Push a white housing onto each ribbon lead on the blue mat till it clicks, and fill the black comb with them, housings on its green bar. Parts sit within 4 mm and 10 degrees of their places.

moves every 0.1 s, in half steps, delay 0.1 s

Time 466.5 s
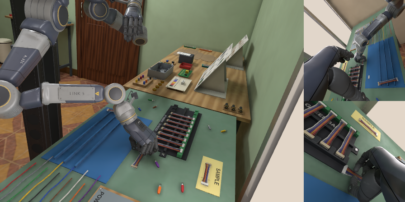C525 R508623398502600499593498464002t516534606i518558608m506545563r490542556l479541551e408574381 L479542484501597475495526597096t515512623i521394624m504394625r487393622l472396602e489553578

R505506522
R505506525
R505504528
R505504528
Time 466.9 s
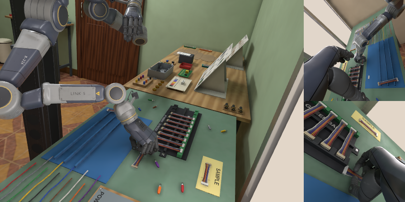C525 R508623399502600499593498464003t514534606i518559608m506545563r490542556l479541551e409575382 L479542484501597475495525597096t515512623i521394624m504394625r487393622l472396602e489553578

R505506525
R507506529
R506504531
R507506532
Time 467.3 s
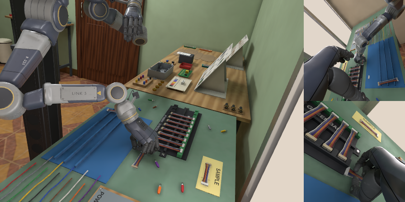C525 R508623400502600498593498463003t513534606i518559608m506545563r490542556l479541551e409575382 L479542484501597475495525597096t515512623i521394624m504394625r487393622l472396602e489553578

R507506535
R506506534
R506506531
R506506534
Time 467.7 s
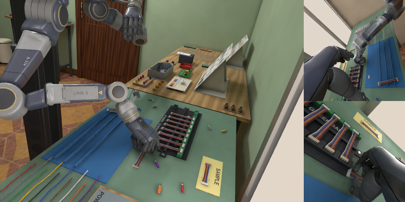C525 R509622401502600498593498463003t511534607i518559608m506545563r490542556l479541551e410576383 L479542484501597475495526597096t515512623i521394624m504394625r487393622l472396602e489553578

R506506536
R509506539
R508506538
R508506538
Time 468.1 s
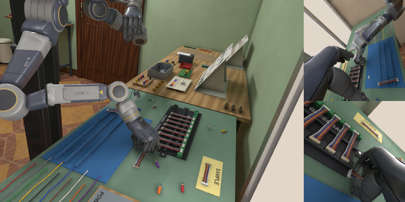C525 R509622401502600498593498463003t510534607i518559608m506545563r490542556l479541551e411576383 L479542484501597475495525597096t515512623i521394624m504394625r487393622l472396602e489553578

hold
hold
R506504534
R504502529
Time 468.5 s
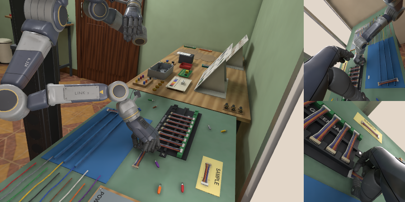C525 R509622402501600498593498463003t510534607i518559608m506545563r490542556l479541551e411576383 L479542484501597475495525597096t515512623i521394624m504394625r487393622l472396602e488553578

R502502523
R500500518
R498500514
R499500510
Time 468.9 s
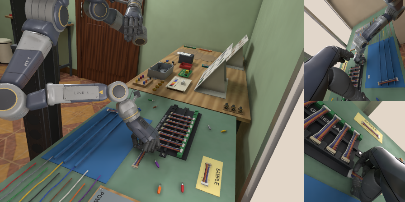C525 R509622402502600499593498464003t511534607i518559608m506545563r490542556l479541551e410576383 L479542484501597474495526597096t515512623i521394624m504394625r487393622l472396602e488553578

R498500506
R496500502
R494500501
hold
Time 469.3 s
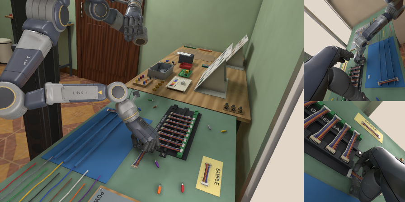C525 R509622401502600500593498464004t513533607i518559608m506545563r490542556l479541551e409575383 L479542485501597474495526597096t515512623i521394624m504394625r487393622l472396602e489553578

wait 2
R498500499t503512494i502489494
Rt499500500i500499500
R498500496t500498500i500501500
R497500495t500497501i500503500
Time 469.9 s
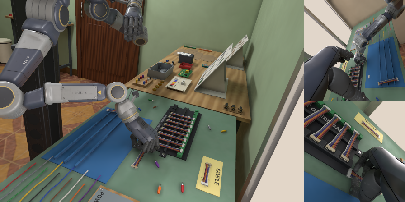C525 R508622401502600499594498465004t513533607i518559608m506545563r490542556l479541551e409575382 L479542485501597474495526597096t515512623i521394624m504394625r487393622l472396602e489553578

R495500491t501497500
R493500489t501499500i499503500m500499502r500499502l500499502
R495500493
Rt501500500i500501500m500500502
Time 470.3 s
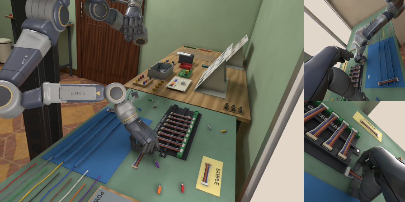C525 R508622399502600499594498465007t513531607i518562608m506544564r490541557l478541552e407574382 L479542485501597474495526597096t515512623i521394624m504394625r487393622l472396602e489553578

Rt501500500
hold
Rt504505499i501496499m500499509r500499508l501499507
Rt504505498i501495498m500499508r500499507l501499506
Rt504512494i502489494m500500504r500500503l501499503
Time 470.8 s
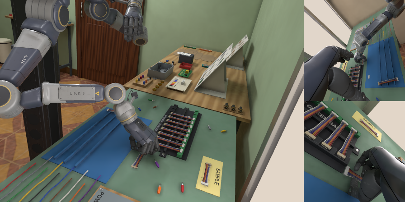C525 R508622399502600499594498465006t515532607i518562608m506544568r490540560l478540554e407574382 L479542485501597474495526597096t515512623i521394624m504394625r487393622l472396602e489553578

Rt503518490i503484490m500500497r500500497l500500498
Rt502519489i503482489
Rm500500497r500500497l501500497
Rm500500497r500500497l501501498
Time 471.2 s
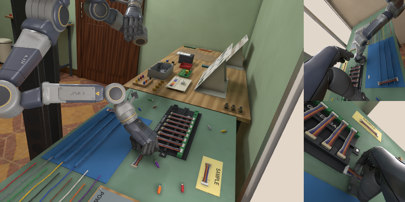C525 R508622399502600499594498465001t518535607i518560608m506543570r490540562l479539556e407574382 L479542485501597474495526597096t515512623i521394624m504394625r487393622l472396602e489553578

R498498499t502517489i503483489m500500497l501501498
R498492499t502515490i503484490m500500497r500501497l500501498
R498484499t501513491i502486491m500500497l500500498
R497482500t501512492i503487492m500500497r500501498l500500498
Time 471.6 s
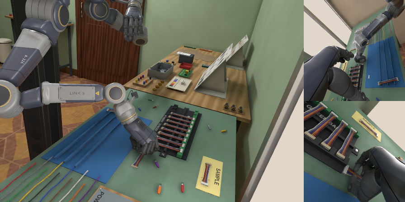C525 R508622399502600499594498465001t518535607i518560608m506543567r490540559l479540554e407574381 L479542485501597474495526597096t515512623i521394624m504394625r487393622l472396602e489553578

R497488500i501487492m500501498r500501498l500501498
Rt503511493i495489492
R499498502t503511494i495489493m500501499r500501499
Ri499489493m500501499r499502499
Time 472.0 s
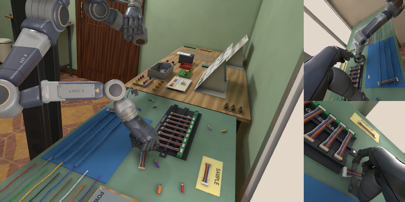C525 R507619398502600499594498465002t516535606i522559608m506544564r490541556l478541551e407573381 L479542485501597474495526597096t515512623i521394624m504394625r487393622l472396602e489553578

Rt502510494i501490494
Rt501510495
R497492500i502491495
R499472502t501509495i502491495
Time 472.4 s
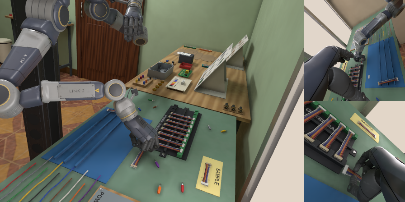C525 R507619398502600499594498465003t518535606i518559607m506545563r490543556l478542551e407573381 L479542485501597474495526597096t515512623i521394624m504394625r487393622l472396602e489553578

R499456502
R499452502
R497450500
R497450500e514482480
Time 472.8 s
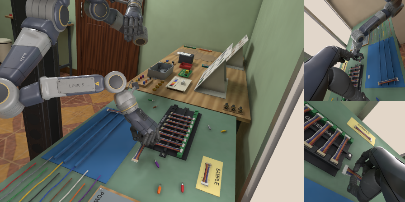C525 R508612398502600499594498465002t518535606i519559608m506545563r490543556l478542551e409571379 L479542485501597474495526597096t515512623i521394624m504394625r487393622l472396602e489553578

R497452500
R499452502
R499458502
R499476502
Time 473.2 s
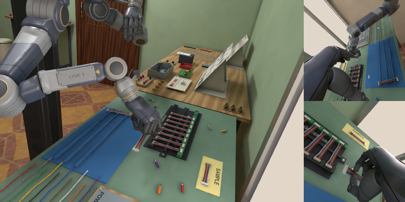C525 R507601398502600499594498465002t518535606i519559608m506545563r490543556l478542551e412568375 L479542485501597474495526597096t515512623i521394624m504394625r487393622l472396602e489553578

hold
hold
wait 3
L497500500 B500500501
L495500496500502500500 B501500504
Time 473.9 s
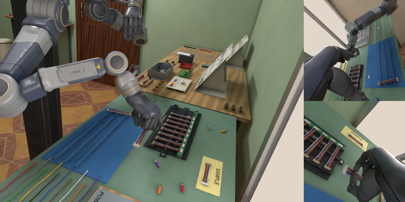C525 R507598399502600499594498465002t518535606i519559608m506545563r490543556l478542551e413567374 L479542485501597474495526597096t515512623i521394624m504394625r487393622l472396602e489553578

L494498492500504500500 B502500507
L495498491500504500500 B502501510
L493500489500504500500 B503501512
L489500488500506500500 B503501514
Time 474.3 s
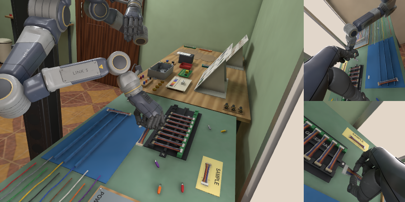C525 R510598400502600499594498467002t518535606i519559608m506545563r490543556l478542551e416567375 L479542484501597475495525597096t515512623i521394624m504394625r487393622l472396602e489552578

L489500485500506500500 B504501516
L489500482500508500500 B504501518
L488498481499508499500 B504501519
L487498479499508499500 B504501520
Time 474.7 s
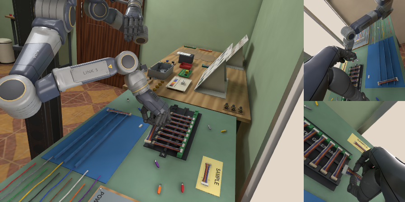C525 R516598406502600499596498471002t518535606i519559608m506545563r490543556l478542551e423567375 L479542484501597475496525597096t515512623i521394624m504394625r487393622l472396602e489551579

L486500478500508500500 B505502522
L486500477500508500500 B506502523
L488500478500510500500 B506501523
L487500480500510500500 B505501523
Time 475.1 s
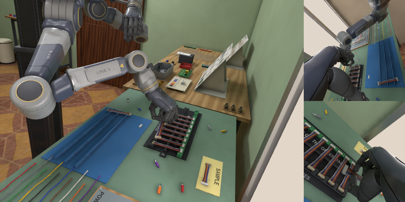C525 R524598415502600500598498478002t518535606i519559608m506545563r490543556l478542551e435567378 L479542484501597475495525597096t515512623i521394624m504394625r487393622l472396602e489549580

L484498476500510500500 B505502523
L485498476499508498500 B505502522
L485498479497508500500 B505501521
L487500480498508501500 B505501521
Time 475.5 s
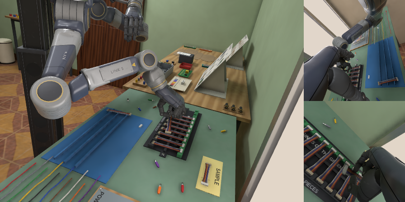C525 R530598422502600500599498484002t518535606i519559608m506545563r490543556l478542551e443567380 L480542484502597475496525597096t515512623i521394624m504394625r487393622l472396602e489548581

Rt500509495 L487500480500508500500 B504501520
L488500481500508500500 B504501518
L489498485500506500500 B504501516
L491498487500506500500e509492491 B503501515
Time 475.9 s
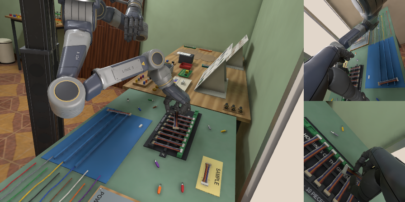C525 R536598430502600500600498490002t518535606i519559608m506545563r490543556l478542551e451567382 L480542484501597474496526597096t515512623i521394624m504394625r487393622l472396602e488548582

L492500488500506500500 B503501513
L492500491 B502501510
L493498493499502498500 B502501507
B501500505
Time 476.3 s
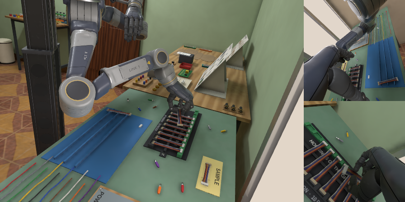C525 R540598436502600500600498494002t518535606i519559608m506545563r490543556l478542551e457567384 L480542484501597475495525597096t515512623i521394624m504394625r487393622l472396602e488546584

L494500499500502500500
hold
hold
hold
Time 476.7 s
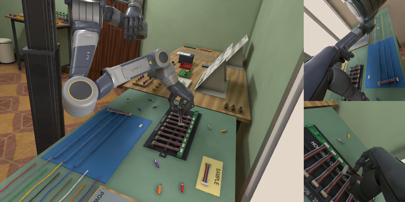C525 R540598437502600500600498495002t518535606i519559608m506545563r490543556l478542551e458567385 L480542484501597474496526597096t515512623i521394624m504394625r487393622l472396602e488546584

hold
R505502511500516500500
R511506524500536500500
R518510536500556500500
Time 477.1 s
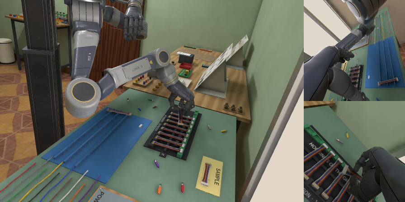C525 R542599439502600500598498482002t518535606i519559608m506545563r490543556l478542551e462570388 L479542484501597474496526597096t515512623i521394624m504394625r487393622l472396602e488546584

R526512545500570500500e599530575
R529514553500580500500e612520590
R528514551497582499500e603510598
R518510540497562499500e572504580
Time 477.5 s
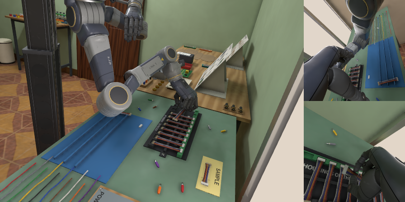C525 R548602449501600499573498431002t518535606i519559608m506545563r490543556l478542551e484575407 L480542484501597475496526597096t515512623i521394624m504394625r487393622l472396602e488546584

R509504525500538500500e542500552
R505502518502526499500e530496533
R506502520501524497500e539478520
R509504522500524500500t499509495e570424491
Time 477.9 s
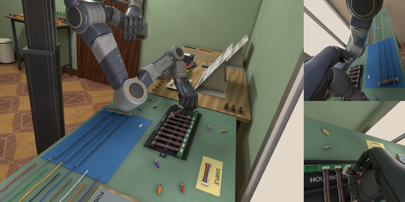C525 R550603453501600499556498417002t518535606i519559608m506545563r490543556l478542551e490575414 L479542484501597474496526597096t515512623i521394624m504394625r487393622l472396602e488546584

R510504515498526501500e575410488
R512506516500538500500e569420516
R517512534501558502500e575420555
R524510546500576500500e572422587
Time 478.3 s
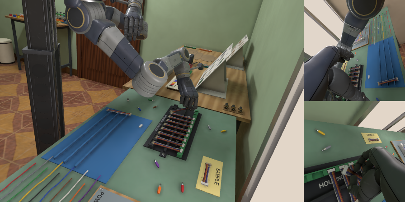C525 R553605458501600498532498405002t517535606i519559608m506545563r490543556l478542551e505559415 L480542484501597474496526597096t515512623i521394624m504394625r487393622l472396602e488546584

R528510551502580499500e551446603
R524510546502574499500e529470598
R519508533500558500500e512488582
R510510520500538500500e504496559
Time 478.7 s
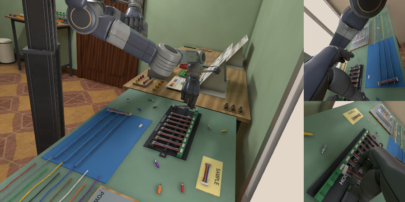C525 R559608468500600498476498403002t517535606i519559608m506545563r490543556l478542551e516547435 L480542485501597474496526597096t515512623i521394624m504394625r487393622l472396602e488546584

R502518506
R500524500502504499500
R499530498
R499530498
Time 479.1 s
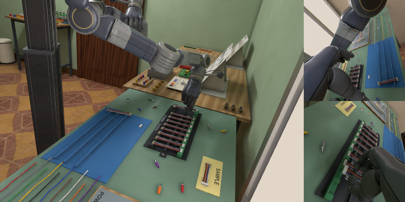C525 R560612470500600498464498407002t517535606i519559608m506545563r490543556l478542551e516547443 L479542484501597474496526597096t515512623i521394624m504394625r487393622l472396602e488546584

R499524498
R497516499
hold
R497500499
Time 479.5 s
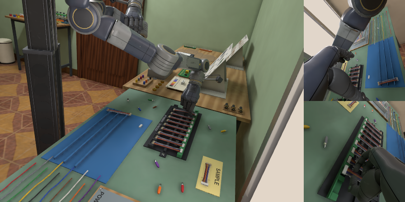C525 R560617470500600498465498406002t517535606i519559608m506545563r490543556l478542551e516550445 L480542485501597474496526597096t515512623i521394624m504394625r487393622l472396602e488546584

hold
hold
R497502499
R496504500
R496506500
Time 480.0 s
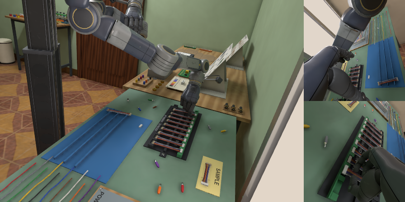C525 R560618470500600498465498406002t517535606i519559608m506545563r490543556l478542551e515550445 L480542485501597474496526597096t515512623i521394624m504394625r487393622l472396602e488546584

R498508501
hold
hold
Rt499507496
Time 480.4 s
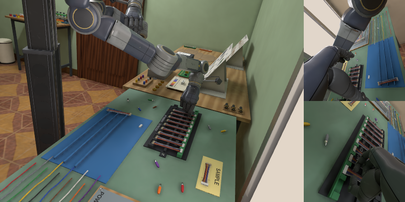C525 R560619470500600498465498406002t517535606i519559608m506545563r490543556l478542551e515551446 L480542485501597474496526597096t515512623i521394624m504394625r487393622l472396602e488546584

Rt498504498i501495497
Rt499502498i500497498
Rt500501499i500499499
Rt501500500i500501500
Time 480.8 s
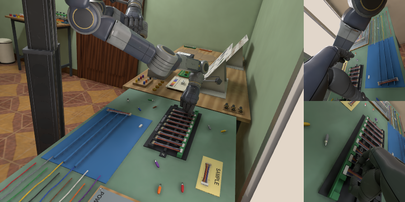C525 R560619470500600498465498406003t516534606i518559607m506545563r490543556l478542551e515551446 L480542485501597474496526597096t515512623i521394624m504394625r487393622l472396602e488546584

Rt501498500i500503500
Rt501496501i500504501
Ri499505501m500499504r500499502l500499502
Rt500497500i499503500m500498507r500498506l501498505
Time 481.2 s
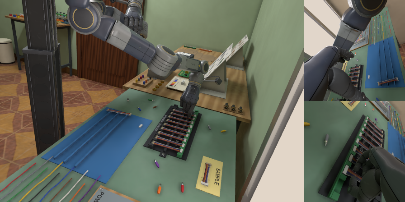C525 R560619470500600498465498406007t517531607i518562608m506545563r490543556l478541551e515551446 L480542485501597474496526597096t515512623i521394624m504394625r487393622l472396602e488546584

Rm500498508r500499504l500499504
R497498499m500500506r501497504
Rm500501504r501498504l500500502
R497494499m500500502
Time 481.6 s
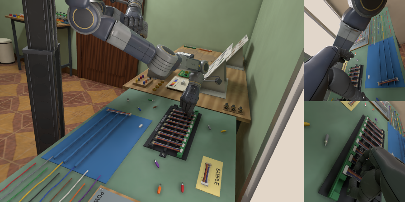C525 R560619470500600498465498406009t517529606i518564607m506543572r490540562l478540555e515551446 L480542485501597474496526597096t515512623i521394624m504394625r487393622l472396602e488546584

R497480499m500500502r500500502
R497466499r499501502l501499503
R497460499
R497460499l500500502
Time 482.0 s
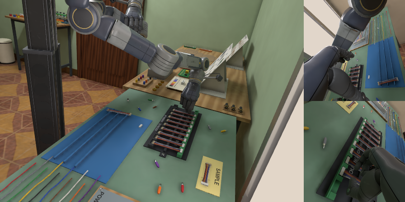C525 R560614470500600498465498406010t517529606i518565607m506543574r490540565l479539558e516550444 L480542485501597474496526597096t515512623i521394624m504394625r487393622l472396602e488546584

R497460499l500500501e510476494
R497462499e515462493
R499476498
hold
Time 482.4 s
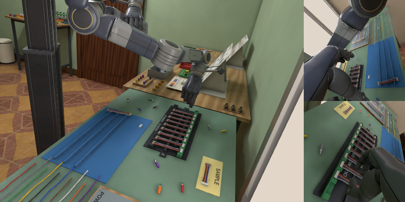C525 R560606470500600498465498406010t517529606i518565607m506543574r490540566l478539560e518544442 L480542485501597474496526597096t515512623i521394624m504394625r487393622l472396602e488546584

hold
hold
L498500501 B500500499
L500500504500498500500 B499500496
R497498499 L500498507 B498500493
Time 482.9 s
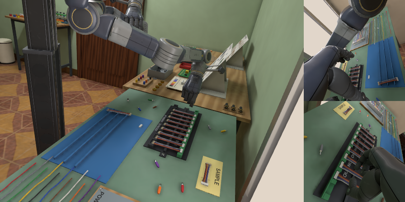C525 R560606470500600498465498406010t517529606i518565607m506543574r490540566l478539560e518543442 L480542485501597474496526597096t515512623i521394624m504394625r487393622l472396602e488546584

L501498509500496500500 B498499491
L502500511500494500500 B498499489
L506500513500494500500 B497499487
L507500517500494500500 B496500484
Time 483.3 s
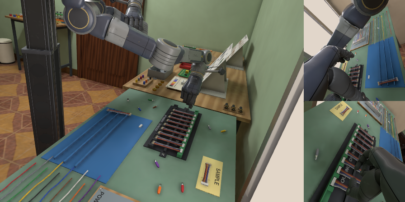C525 R558606465500600498462498408010t517529606i518565607m506543574r490540566l478539560e516543439 L480542485501597474495526597096t515512623i521394624m504394625r487393622l472396602e488547583

L506498520500494500500 B496499482
L505498521502492499500 B495499481
L508500521502492499500 B495499480
L508500521500492500500 B495499479
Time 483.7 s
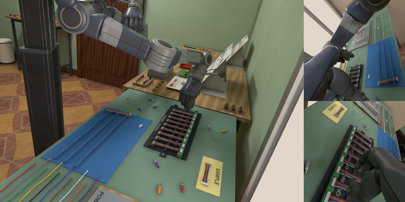C525 R554606456500600498456498410010t517529606i518565607m506543574r490540566l478539560e510543431 L480542485501597475496525597096t515512623i521394624m504394625r487393622l472396602e488548582

L508500524500490500500 B495499478
L509500524500490500500 B495499477
L509498524500490500500 B495499477
L508498525500492500500 B494499477
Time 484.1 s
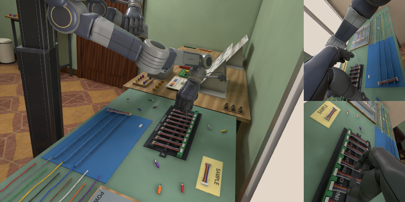C525 R550606447499600498451498413010t517529606i518565607m506543574r490540566l478539560e505543426 L480542485501597474495526596096t515512623i521394624m504394625r487393622l472396602e489550581

L507500523501492499500 B494499478
L508500523501492499500 B495499478
L509498521500490500500 B495499479
L508498520500492500500 B495499481
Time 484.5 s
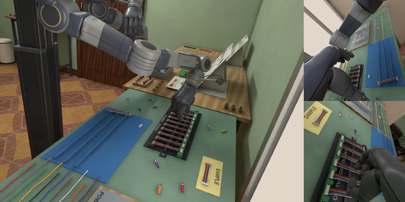C525 R543606436499600498444498417010t517529606i518565607m506543574r490540566l478539560e496543418 L480542485501597474495526597096t515512623i521394624m504394625r487393622l472396602e489552579

L506500520500494500500e483502520 B496499483
L503500517500494500500 B497499484
L503500514500494500500 B497499486
L503500511500496500500 B497500488
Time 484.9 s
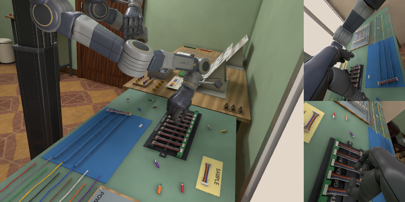C525 R539606430499600498441498420010t517529606i518565607m506543574r490540566l478539560e492543414 L479542485501597474495526596096t515512623i521394624m504394625r487393622l472396602e489552579

L503498508500496500500 B498500491
L502498507 B498500493
L500500506 B499500496
hold
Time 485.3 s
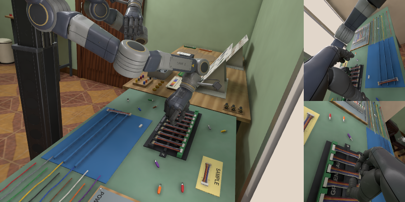C525 R537606426499600498438498421010t517529606i518565607m506543574r490540566l478539560e488543411 L479542485501597474496526596096t515512623i521394624m504394625r487393622l472396602e488553578

hold
hold
R504500501500484500500t500502500i500499500
R513500500500464500500t501506498i501494498m500500498r500500498l500500498
